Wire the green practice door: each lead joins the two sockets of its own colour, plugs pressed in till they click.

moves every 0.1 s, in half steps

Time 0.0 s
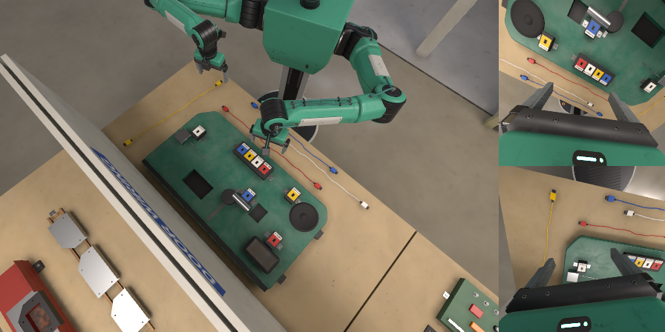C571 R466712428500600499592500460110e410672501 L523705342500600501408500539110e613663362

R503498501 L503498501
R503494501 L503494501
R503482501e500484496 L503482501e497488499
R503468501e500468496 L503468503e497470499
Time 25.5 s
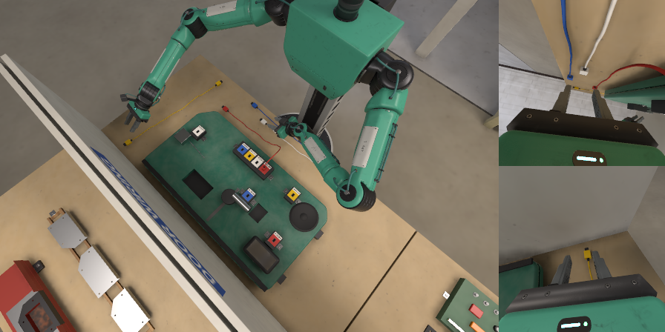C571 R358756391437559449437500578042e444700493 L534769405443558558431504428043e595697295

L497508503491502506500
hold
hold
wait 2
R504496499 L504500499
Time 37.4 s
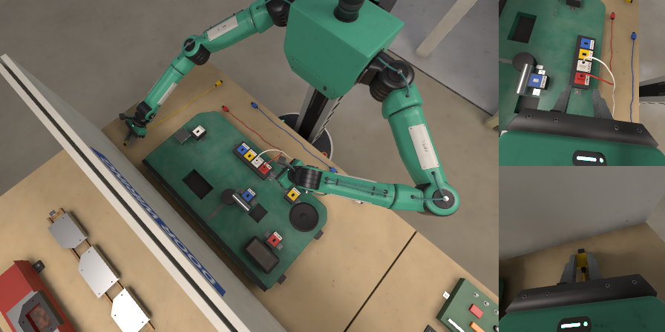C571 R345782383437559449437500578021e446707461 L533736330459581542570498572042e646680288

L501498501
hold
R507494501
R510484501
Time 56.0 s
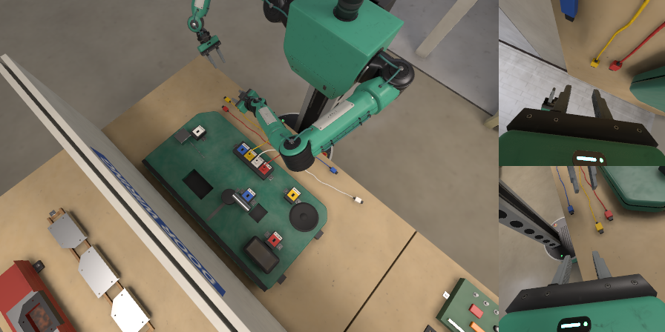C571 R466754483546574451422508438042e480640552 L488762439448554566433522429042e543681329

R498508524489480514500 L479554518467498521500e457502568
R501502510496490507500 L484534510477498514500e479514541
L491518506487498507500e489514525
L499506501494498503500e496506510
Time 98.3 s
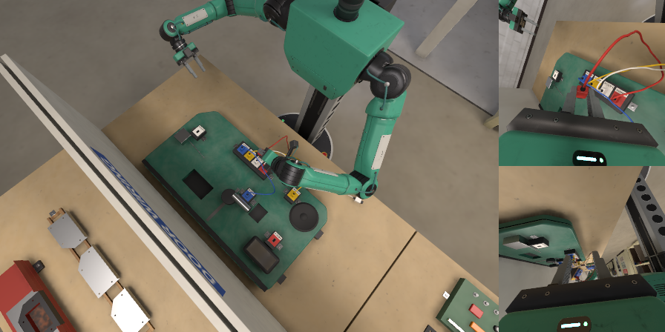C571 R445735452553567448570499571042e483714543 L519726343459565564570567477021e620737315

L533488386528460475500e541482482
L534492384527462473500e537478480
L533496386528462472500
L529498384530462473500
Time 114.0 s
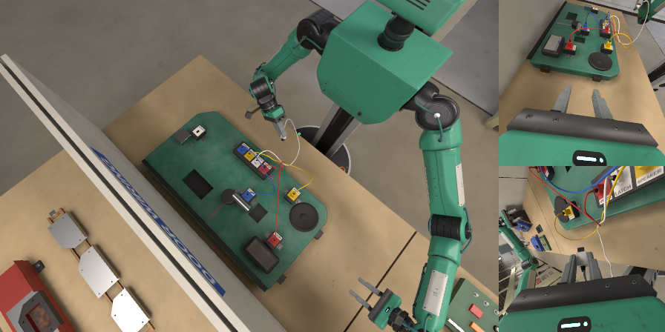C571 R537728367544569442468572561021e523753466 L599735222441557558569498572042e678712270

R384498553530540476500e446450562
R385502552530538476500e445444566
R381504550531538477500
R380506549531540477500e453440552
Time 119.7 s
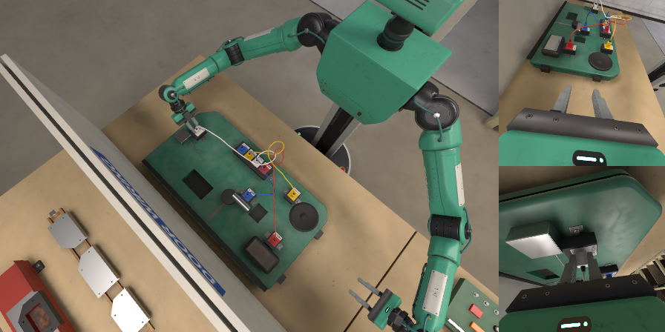C571 R440762390542582461570498572021e488721472 L598735222441557558569498572042e678712270

hold
hold
hold
R501494501499500499521
hold
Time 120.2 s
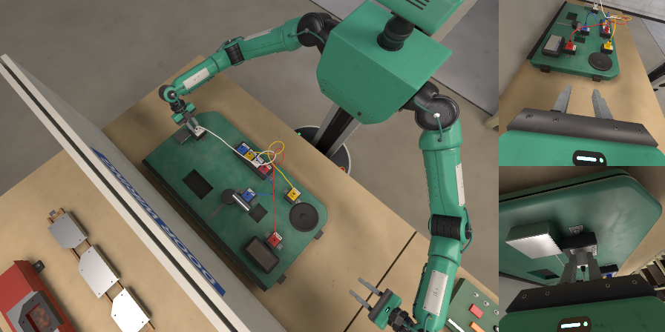C571 R440762390542582461570498571021e488721472 L599735222441557558569498572042e678712270

hold
hold
hold
hold
hold
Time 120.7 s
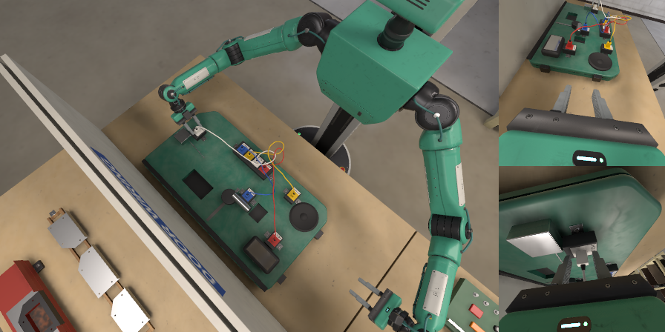C571 R440761390542582461570499571042e488721472 L599735222441557558569498572042e678712270

R501502501
hold
R500498503
R497494506
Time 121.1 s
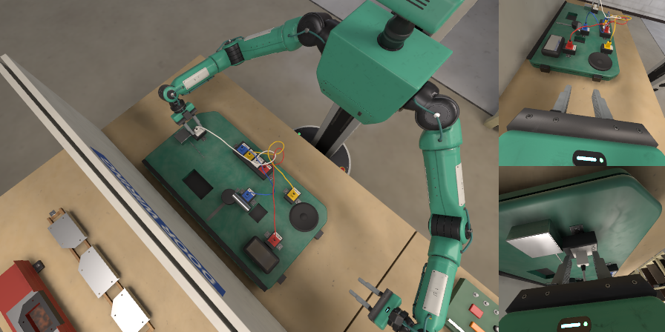C571 R440762390542582461570498572042e488721472 L599735222441557558569498572042e678712270

R491480511
R484464518
R473442527e486478500
R466424534e482472499
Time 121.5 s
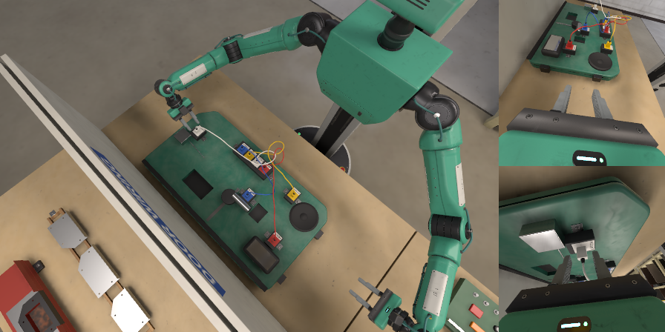C571 R436755393542582461570499571042e486718473 L599735222441557558569498572042e678712270

R466412537e475452508
R467410538500500500528e472438517
R476416544e477434528
R486428548e486444531
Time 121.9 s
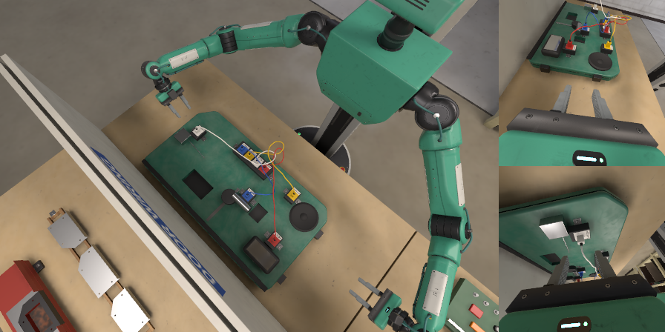C571 R429736402542582461570499571063e481706478 L599735222441557558569498572042e678712270

R496448547e494454534
R501468541e498462533
R501484530e503476523
R503492517
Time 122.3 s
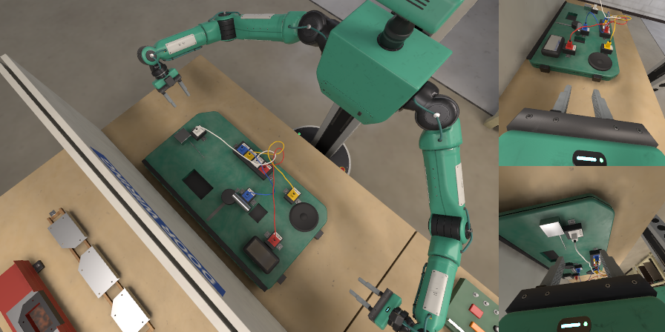C571 R429728410542582460570499571070e481697485 L599735222441557558569498572042e678712270

R503498508
hold
hold
hold
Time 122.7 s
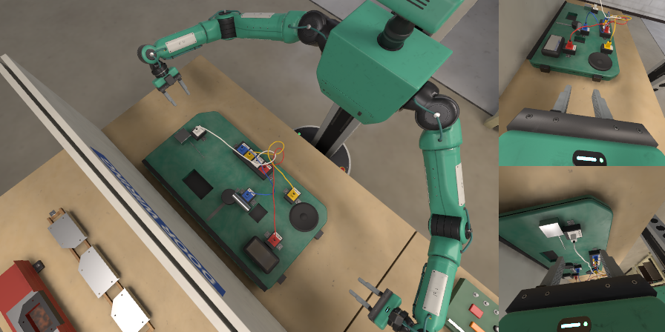C571 R429728411542582461570499572070e481697486 L598735222441557558569498572042e678712270

hold
hold
hold
hold
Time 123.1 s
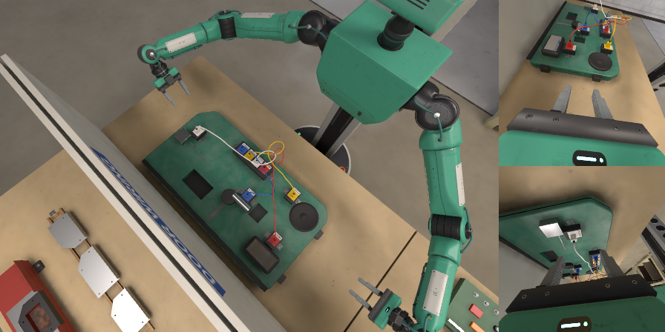C571 R429728411542582461570499572070e481697486 L599735222441557558569498572042e678712270

hold
hold
hold
hold
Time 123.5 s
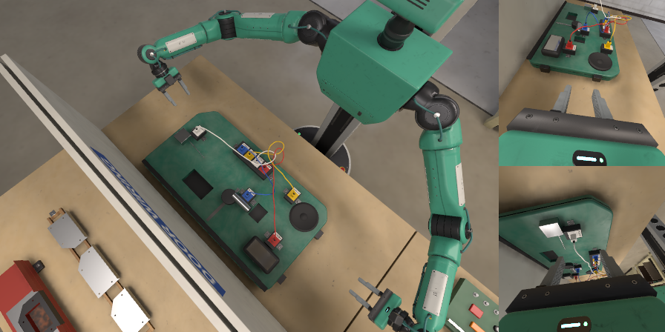C571 R429728411542582461570499572070e481697486 L599735222441557558569498572042e678712270

done
